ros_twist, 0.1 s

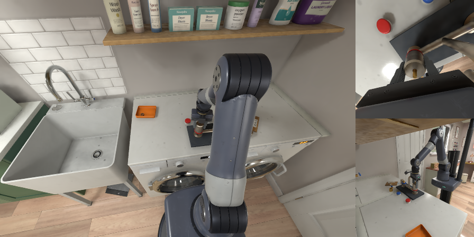R 482 -69 104, 0 0 -100, -24 -97 0, 48. Camera 19 140 722, 66 -11 -75, -17 -99 0

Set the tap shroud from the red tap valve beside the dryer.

twist: {linear: {x: 0.000, y: 0.000, z: 0.000}, angular: {x: 0.00, y: 0.00, z: 0.00}}
gripper: {position: 0.036}
